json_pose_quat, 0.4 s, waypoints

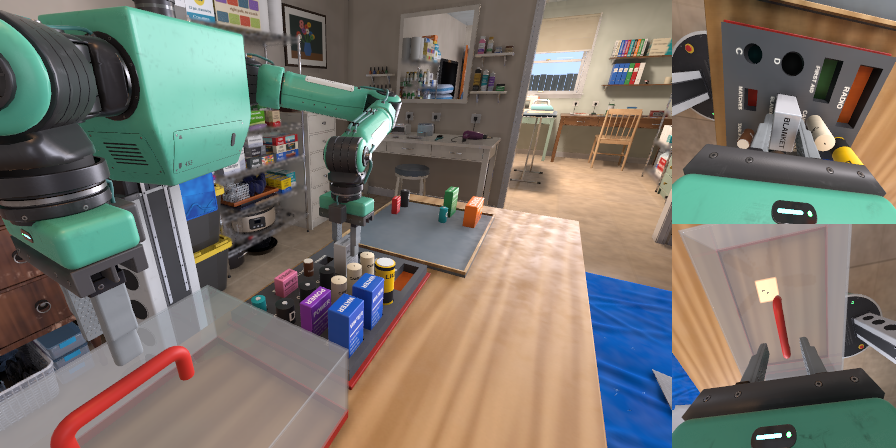R 364 -461 409, 0 1 -100, -97 25 0, 46. L 445 9 275, 0 1 -100, 97 -26 0, 32. Camera 627 -613 608, -29 88 -39, 95 31 -1
{"right": {"position": [0.364, -0.461, 0.409], "rotation": [0.003, -0.613, 0.790, 0.001], "gripper": 0.046}, "left": {"position": [0.445, 0.009, 0.275], "rotation": [0.004, -0.794, -0.607, -0.001], "gripper": 0.032}}

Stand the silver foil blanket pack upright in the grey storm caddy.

{"left": {"position": [0.446, 0.010, 0.265], "gripper": 0.027}}
